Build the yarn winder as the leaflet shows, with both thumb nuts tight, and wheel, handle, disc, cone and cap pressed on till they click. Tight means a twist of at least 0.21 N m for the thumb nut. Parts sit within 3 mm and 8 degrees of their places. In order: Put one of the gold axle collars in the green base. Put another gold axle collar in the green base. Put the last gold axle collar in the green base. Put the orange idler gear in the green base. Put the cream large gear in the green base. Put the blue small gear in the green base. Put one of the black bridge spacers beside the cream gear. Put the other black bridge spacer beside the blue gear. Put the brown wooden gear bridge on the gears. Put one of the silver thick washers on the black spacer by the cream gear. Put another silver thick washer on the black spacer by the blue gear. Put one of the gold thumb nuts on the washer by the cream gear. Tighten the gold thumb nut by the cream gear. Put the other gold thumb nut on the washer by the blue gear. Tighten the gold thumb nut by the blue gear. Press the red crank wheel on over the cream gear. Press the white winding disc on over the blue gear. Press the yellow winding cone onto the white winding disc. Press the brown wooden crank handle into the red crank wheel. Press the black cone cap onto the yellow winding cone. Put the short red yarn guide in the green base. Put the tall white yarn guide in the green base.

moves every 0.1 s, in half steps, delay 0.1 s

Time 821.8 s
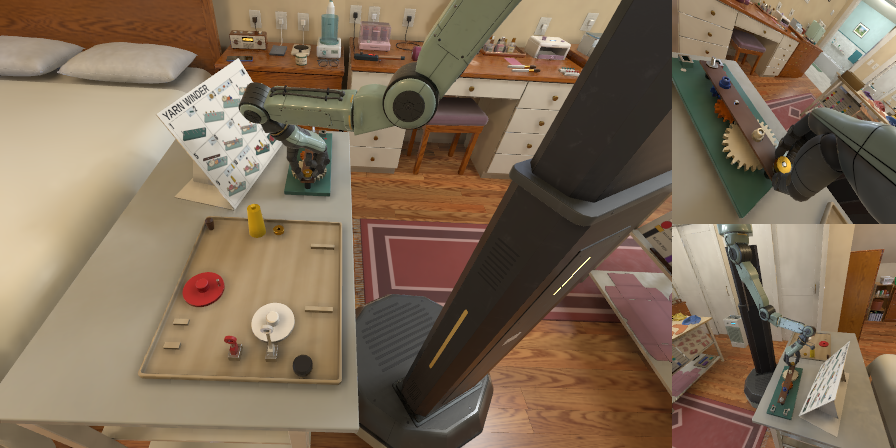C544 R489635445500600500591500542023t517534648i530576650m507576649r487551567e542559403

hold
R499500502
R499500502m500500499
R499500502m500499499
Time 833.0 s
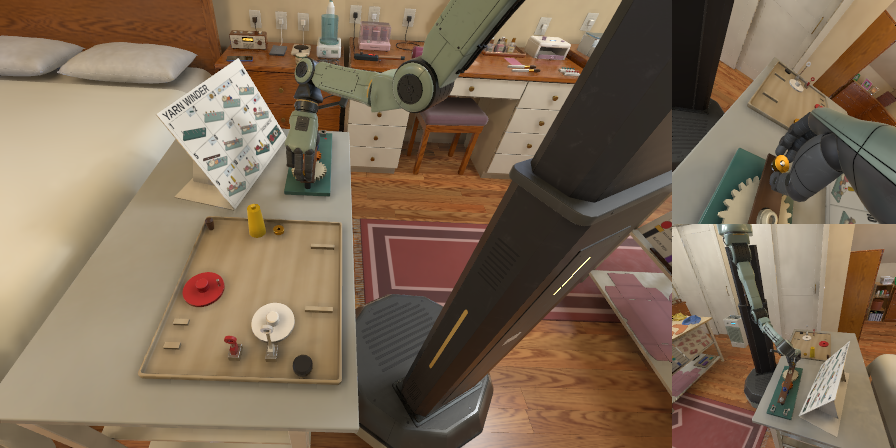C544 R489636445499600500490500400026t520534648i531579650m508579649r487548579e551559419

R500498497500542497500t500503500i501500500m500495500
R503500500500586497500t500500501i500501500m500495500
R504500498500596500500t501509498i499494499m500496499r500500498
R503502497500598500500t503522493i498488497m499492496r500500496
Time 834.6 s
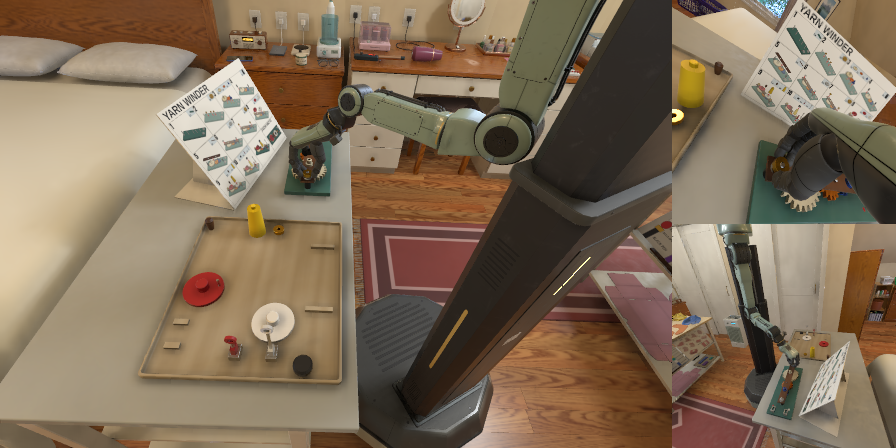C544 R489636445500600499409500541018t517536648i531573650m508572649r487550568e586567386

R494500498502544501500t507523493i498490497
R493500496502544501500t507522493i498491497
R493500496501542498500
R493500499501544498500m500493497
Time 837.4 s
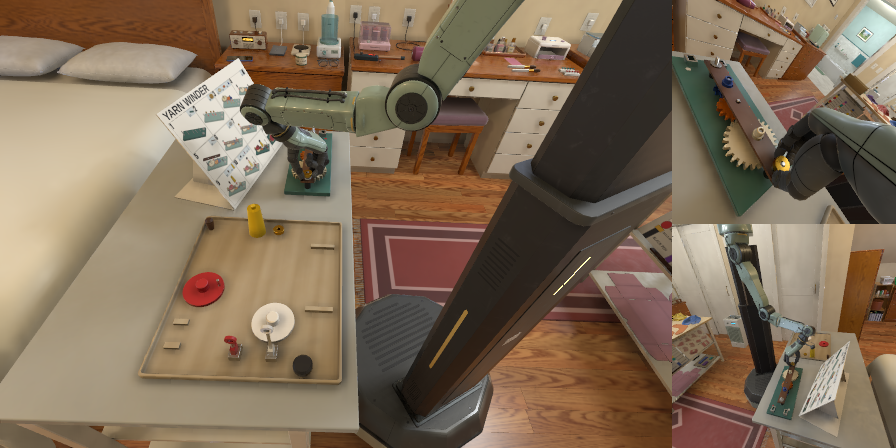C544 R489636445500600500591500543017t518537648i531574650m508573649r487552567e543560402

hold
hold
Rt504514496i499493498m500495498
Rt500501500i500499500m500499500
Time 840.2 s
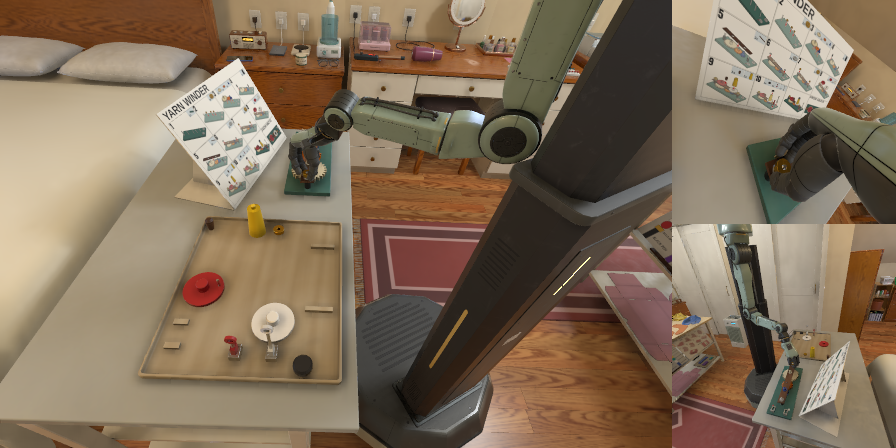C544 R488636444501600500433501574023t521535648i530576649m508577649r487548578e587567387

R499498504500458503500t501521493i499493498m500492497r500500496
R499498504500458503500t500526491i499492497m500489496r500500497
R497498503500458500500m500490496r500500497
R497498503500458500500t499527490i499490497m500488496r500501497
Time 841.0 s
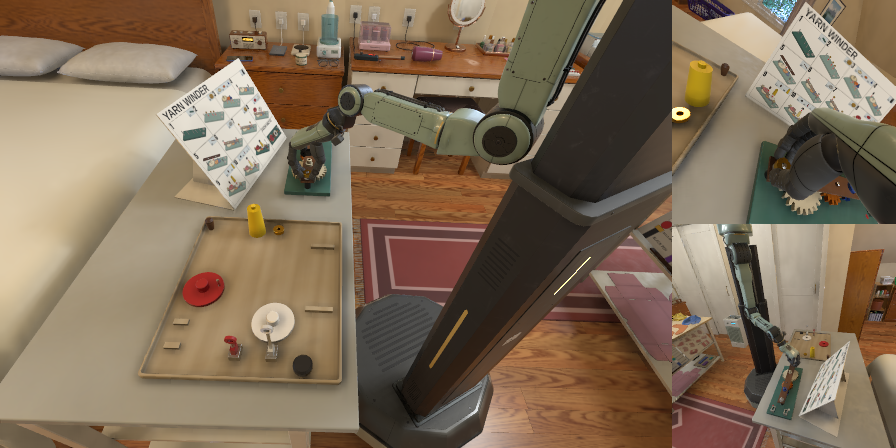C544 R489636444500600500407501536016t523537648i531571648m508575649r487549570e585567386

R496500505500544500500
R496500505502544501500m499488495r500502499
R496498505502544501500
R496498505500544500500
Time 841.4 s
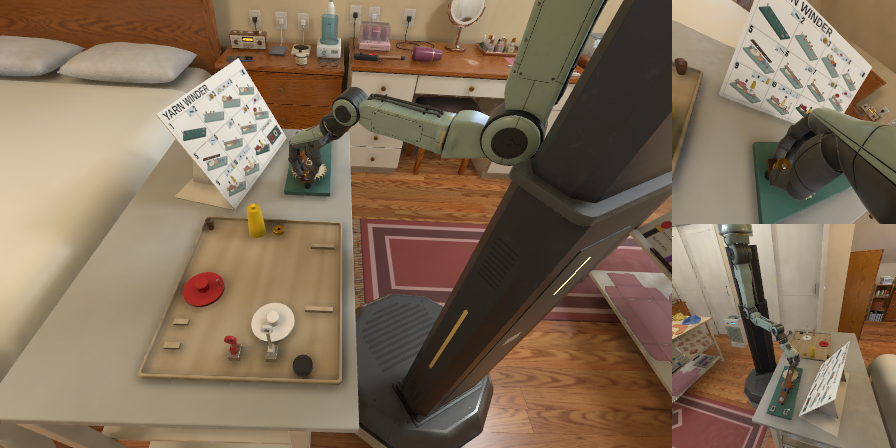C544 R489636444500600500424500564016t522537648i530571648m508575649r487551567e588567386

R496500505500546500500
R498498506500546500500
R498498506500550500500
R499500504501554498500
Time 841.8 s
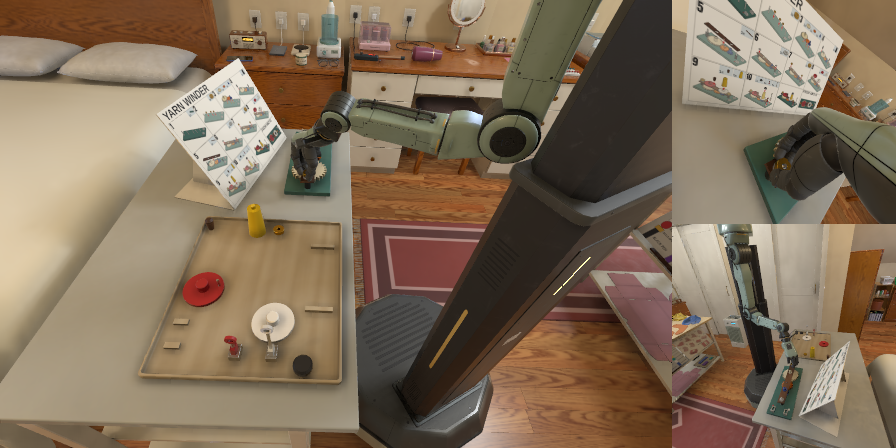C544 R488636444500600499450501586016t522537648i530571648m508575649r487552567e587567388

R499498504501558498500
R499498504500546500500
R499498504500522500500
hold
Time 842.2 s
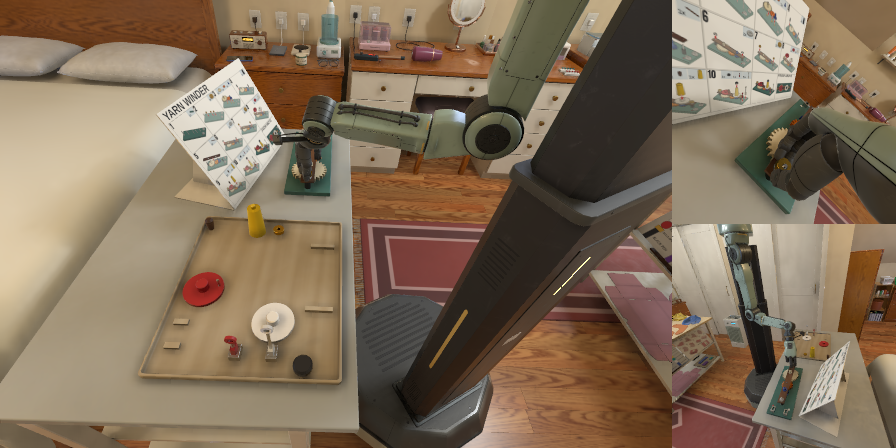C544 R488636445500600500483500598016t521537648i530571648m508575649r487552567e580567391

R500498503
hold
R500498503500518500500
R500498503500550500500
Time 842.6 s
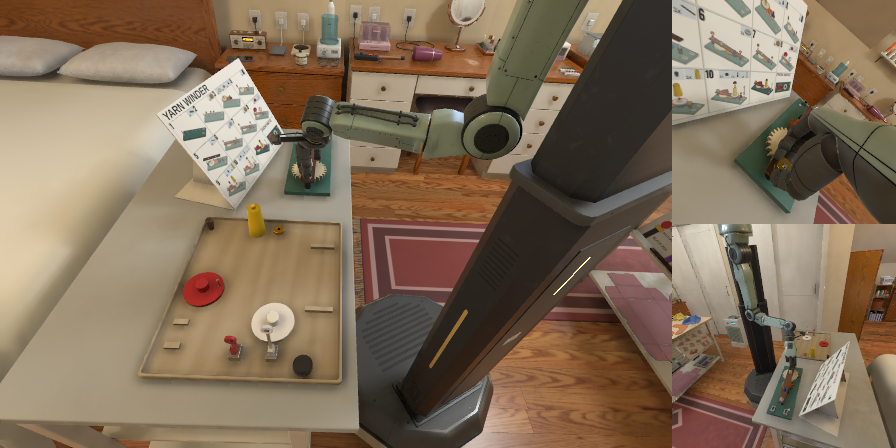C544 R488636445500600500485500599017t521537648i530571648m508575649r487552567e579567391

R499500504500572500500
R502500504501584498500
R502498504501582498500
R502498501500550497500i499493497m499486493
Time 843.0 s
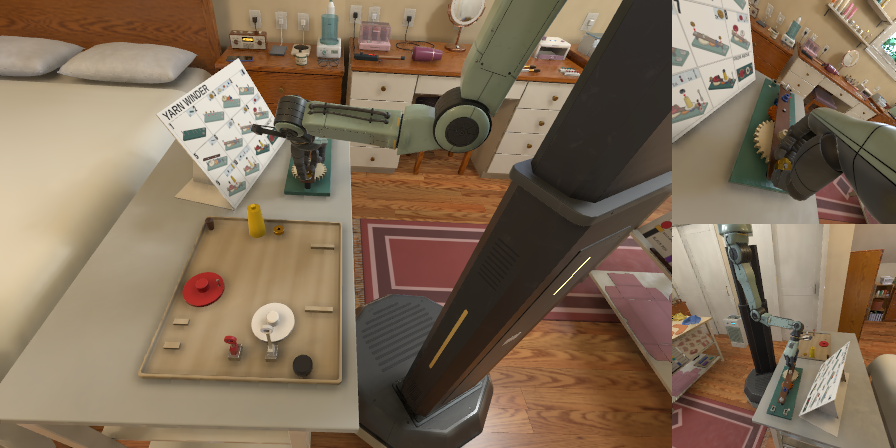C544 R488636445499600500538500592017t519538648i530570648m508576649r487552567e566566394

hold
hold
hold
R504498501500536500500t506527490i499494498m499484493
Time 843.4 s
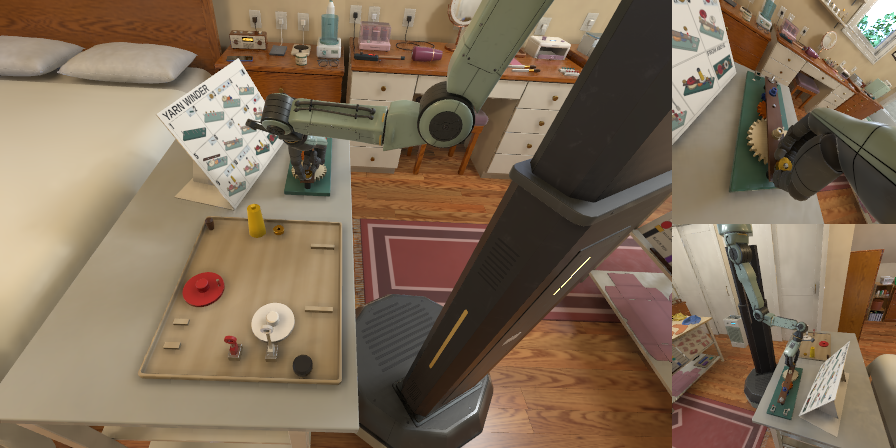C544 R488636445500600500550500586017t517538647i530570648m508577649r487552567e558565396

R504498501500570500500
R503498503500580500500
R503498500498574499500
R503498500498546499500
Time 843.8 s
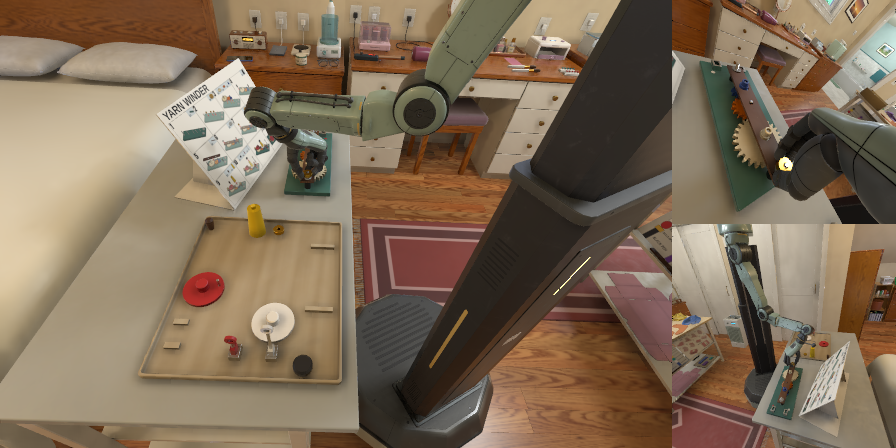C544 R488636446499600501585500553017t517538647i530570648m509578649r487552567e547561400

Rt508526491m498482493
R503498497
R503498497500502500500
R503498497t510527490
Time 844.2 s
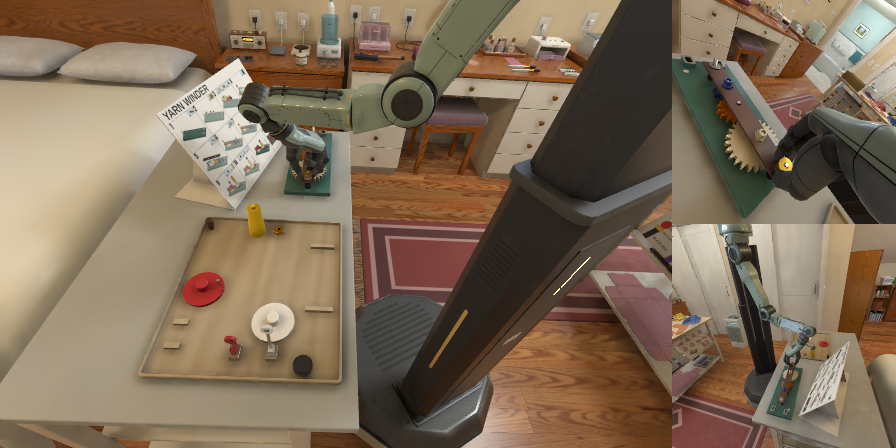C544 R488636446500600500591500542017t516538647i530570648m509579649r487552567e542559403

hold
Rt508520494i499495499m499486495
Rt502507498i500498499m500495498
Rt499500500i500500499m500501500
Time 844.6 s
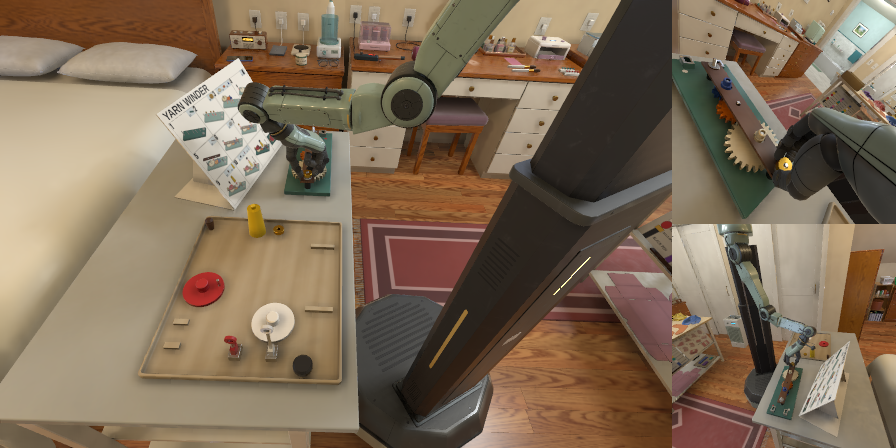C544 R488636446500600500591500542017t518538648i530570648m509578649r487552567e542559403

Rt499500500i500501500
Rt499500500m500501500
Rt500500499i500501500m500501500
R501500498500494500500t500499500i500501500m500501500
R498500499500460500500t500496500i500504500m500504500
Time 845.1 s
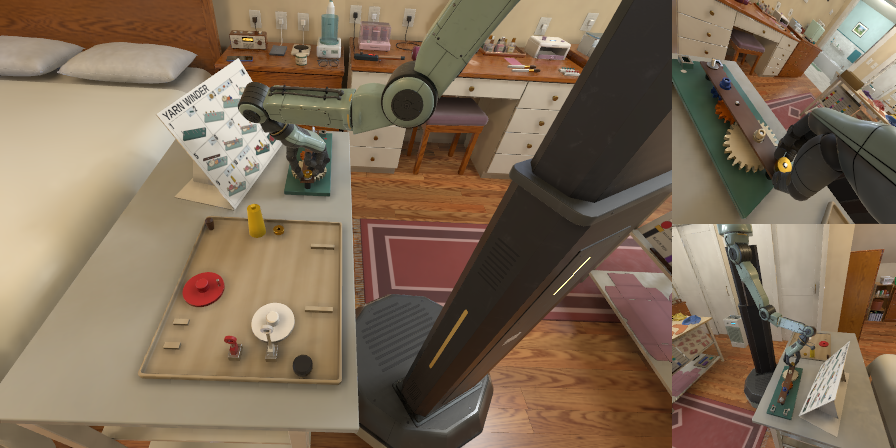C544 R488635446500600500591500541022t517536648i531572648m509581650r487552567e542559403

R498500499500424500500t500496500i499504500m500503500
R500500497500410500500t500498500m500501500
R500498497502408501500t501498500i500503501r500498505
R500498500502408501500t502498501i501504501m499498500r500498506
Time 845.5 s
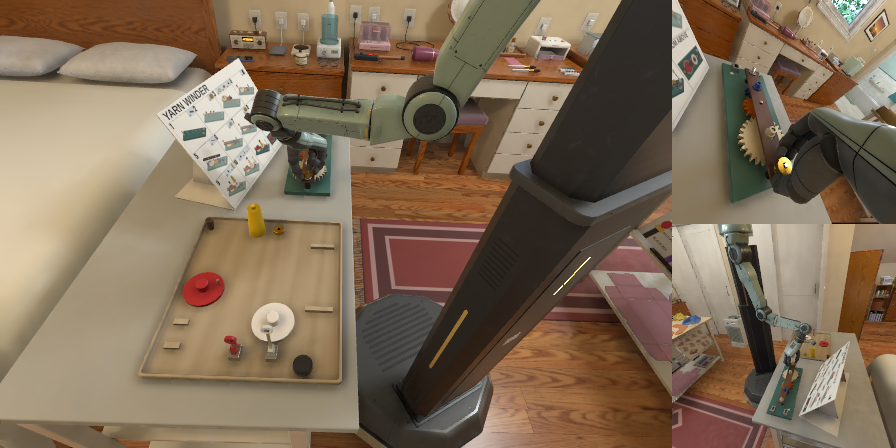C544 R488636445501600499563500578029t516532648i530576648m509584650r487552567e554563398

R500500500500414503500i501504501r500499506
R498500499500418503500t502499501i500503501r500499507
R498498499502424501500r500499506
R500498500503432503500i500501500
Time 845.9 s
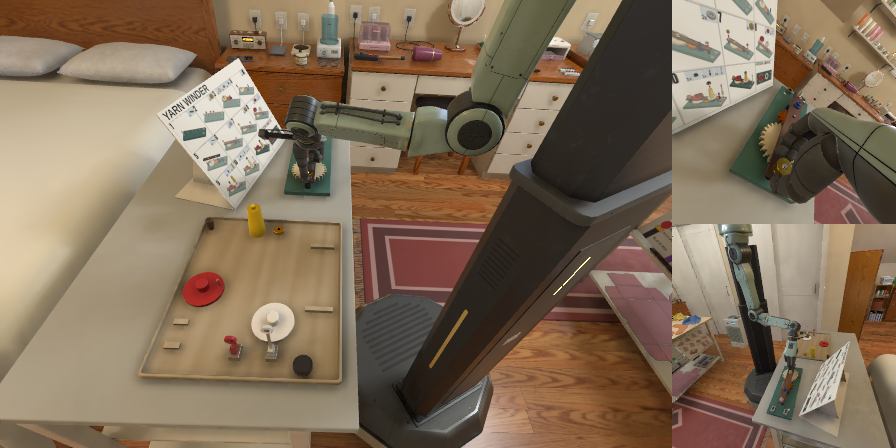C544 R488636445501600499494501600032t519530649i531581650m508582650r487549576e577567392

R500498500502438504500i500501500r500499502
R500498500500442503500
R500498500500448503500m500501500
R500500500500454503500
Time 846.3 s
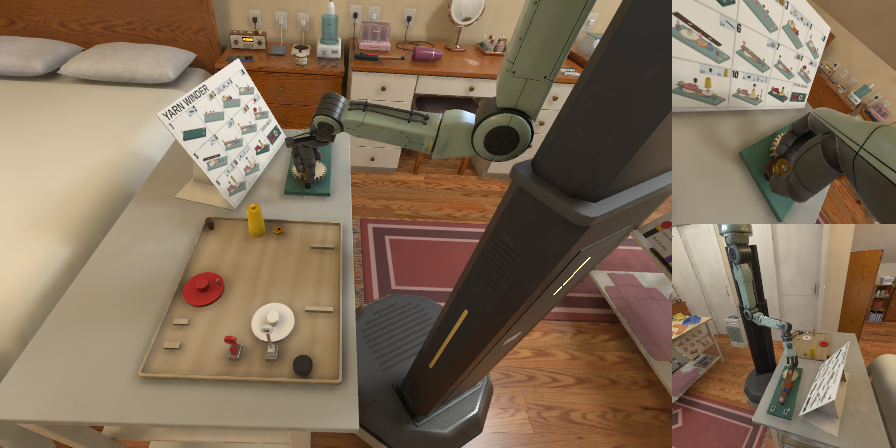C544 R488636445501600500455501589033t519530649i531582650m508582650r487548579e585567389

R501500498502456501500
R500498500502456501500
R500498500499456502500
R502500501499458502500
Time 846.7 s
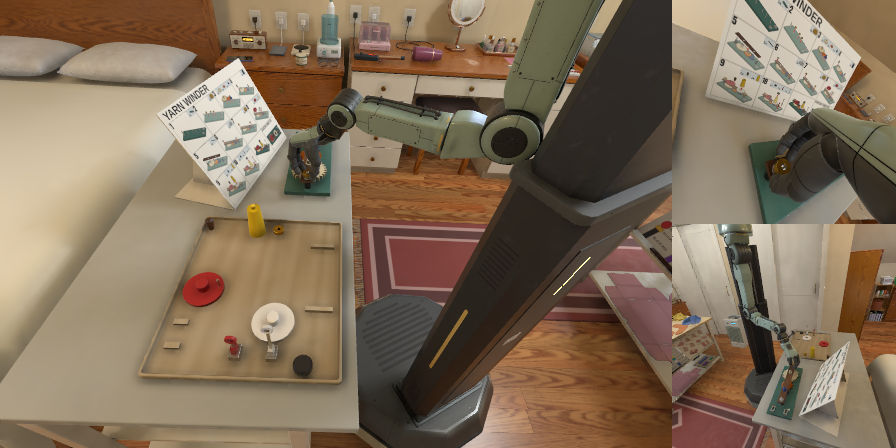C544 R488636445501600500427500568033t519530649i531582650m508583650r487548579e588567386

R502500501500458500500
R500500500500458500500
R500500500500458500500
R502500501500454500500
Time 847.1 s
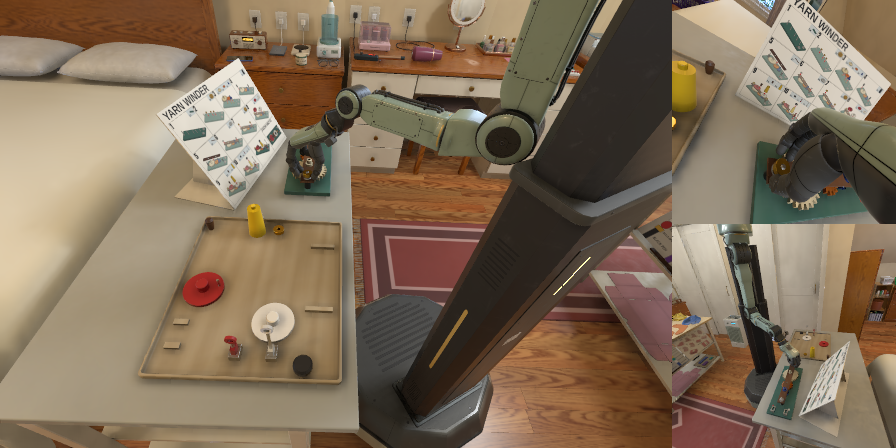C544 R488636445500600500409500541033t519530649i531582650m508583650r487548579e586567386

R502500501500450500500
R500500500500450500500
R500500500500450500500
R502500501498444499500t500502500i500497500m500497500
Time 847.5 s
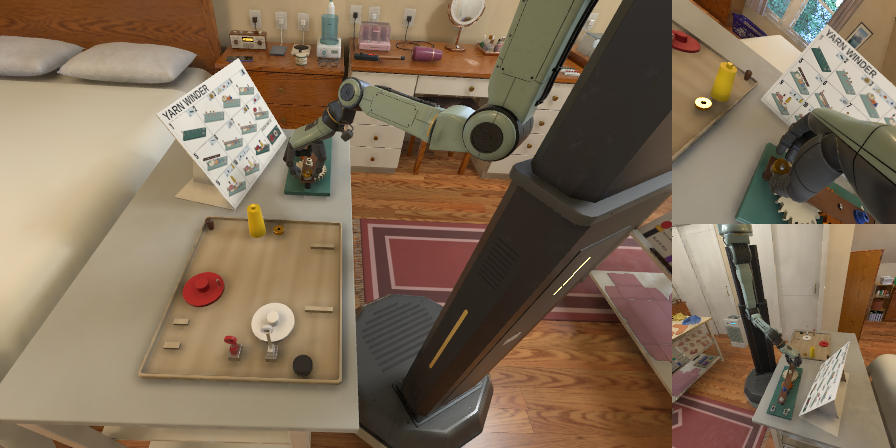C544 R488636445500600501400500505033t519530649i531582650m508583650r487548579e581567390

R502500501498432499500t500505499i500498500m500499500
R502500501498426499500t501512497i499495499m500496499r500501498
R502500501498420499500t502520495i499492498m500492497r500500496
R500500503498412499500t502529490i499488496m500488495
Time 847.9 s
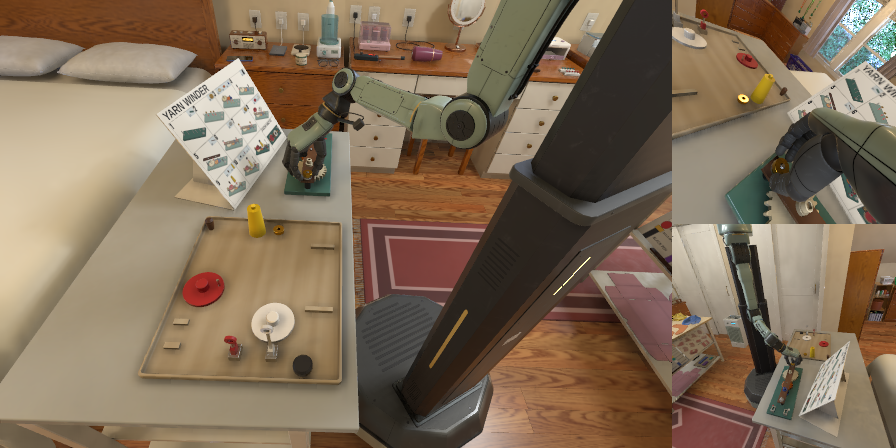C544 R489636444500600500410500456028t520533648i531579650m508581649r487548579e572566400

R497498503498444499500t502529490i499489497m500489496r500500497
R494498501500518497500t499527490i499490497m500490497r500500497
R494498498500572497500i498489497r500500497
R495496496500582500500r500500497
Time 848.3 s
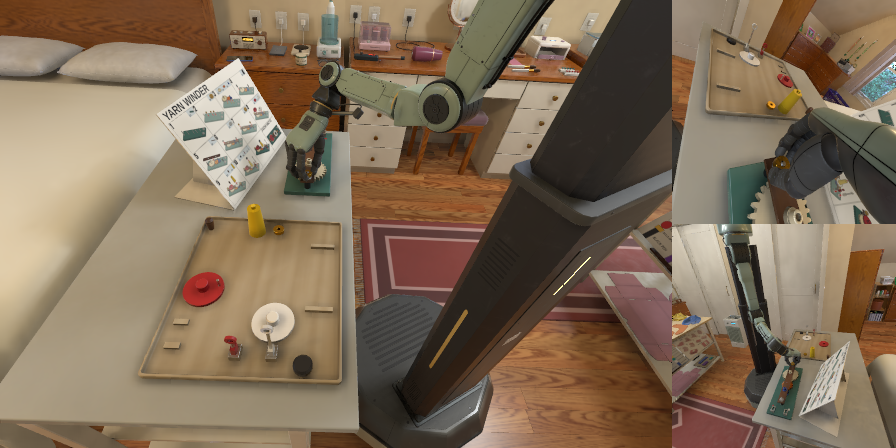C544 R489636445500600500427500432017t524538648i530574648m508576648r487549574e565565407

R493498499502580501500i498492497m499489495r500501497
R490500502502574501500t506528490m499487495r500501497
R492498504502564501500
R492496506502558501500t512528490i499495498m499487495r500501498
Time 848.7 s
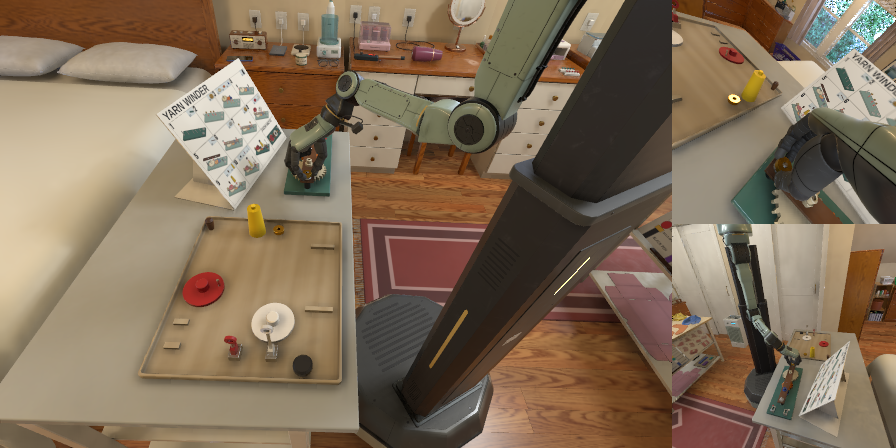C544 R489636444501600499401500483017t513538647i530571648m508577649r487549570e577567394

R492496506502558501500
R492498506503554500500t516528490r500501498
R494498508503550500500
R494498508503548503500t518528490m499486494r499501499
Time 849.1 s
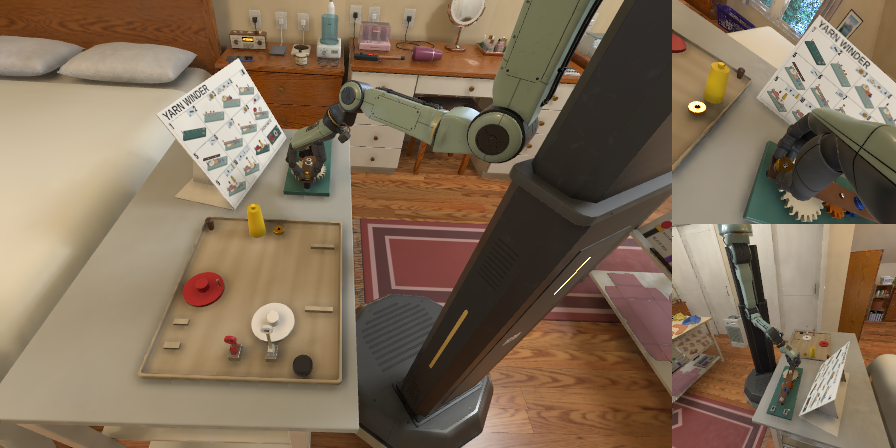C544 R489636444501600499403501523016t511539647i531571647m508578649r487550568e584567387

R494498508503548503500t519528490
R495498506502546501500t520529489i497493498
R493496502502530501500
Rt519529489i497489497m500492497
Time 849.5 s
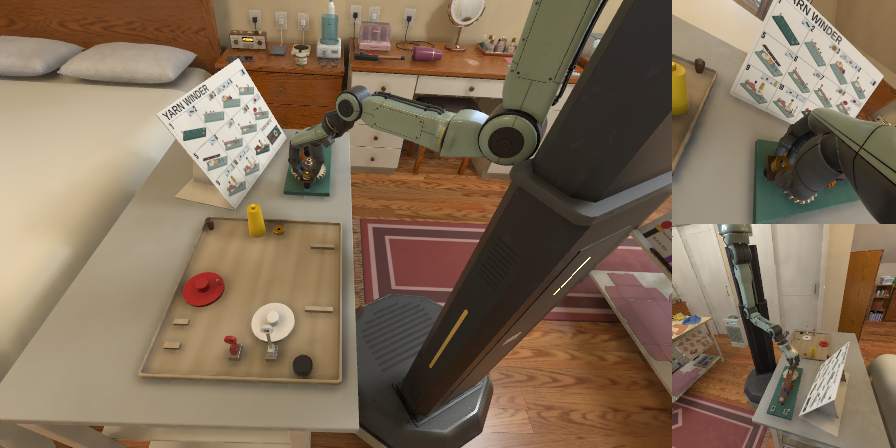C544 R489636445500600499416501554017t513538647i531574648m508574647r486551567e587567386

hold
R493498499t520529489i497488496
R494498501500506500500
R494498501500520500500t508528489
